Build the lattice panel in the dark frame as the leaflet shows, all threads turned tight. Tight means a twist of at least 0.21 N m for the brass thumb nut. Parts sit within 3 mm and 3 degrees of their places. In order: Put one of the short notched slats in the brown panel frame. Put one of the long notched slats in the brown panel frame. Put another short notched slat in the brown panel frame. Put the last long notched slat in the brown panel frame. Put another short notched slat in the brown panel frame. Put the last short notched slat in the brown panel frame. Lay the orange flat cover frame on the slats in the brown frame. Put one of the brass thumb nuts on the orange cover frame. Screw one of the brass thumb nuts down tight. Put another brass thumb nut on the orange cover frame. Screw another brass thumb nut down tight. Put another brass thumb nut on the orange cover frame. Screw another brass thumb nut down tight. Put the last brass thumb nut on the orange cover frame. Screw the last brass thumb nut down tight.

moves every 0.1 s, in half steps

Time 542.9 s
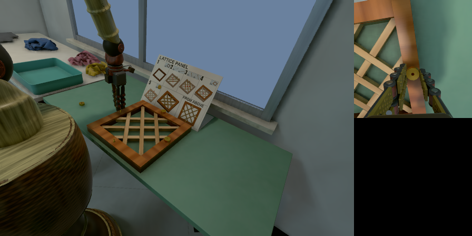C536 R446625437500600499428500570026e424463392

R507502506
R507502506
R507504506
R505504503
R504504501
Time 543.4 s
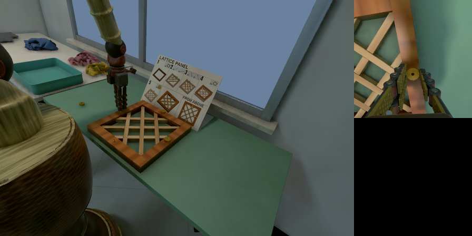C536 R447626439500600499428500570026e425465394

R502504499
R501504496
R500504498
R500504498
R500506498
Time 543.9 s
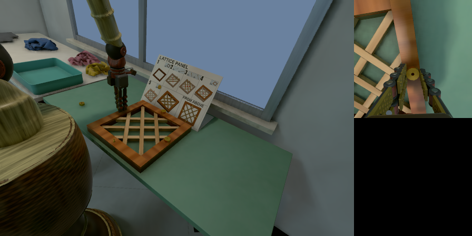C536 R447628439500600499428500570026e426466395

R500506498
R500506498
R500504498
R500502498
R500496498
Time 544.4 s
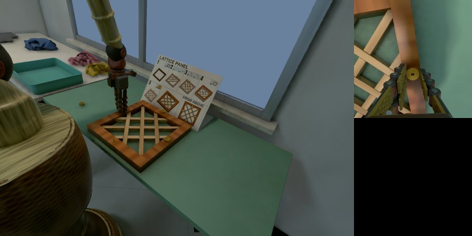C536 R447630439500600499428500570026e426467396

hold
hold
hold
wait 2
R500496498502550500500
R500496498502600500500
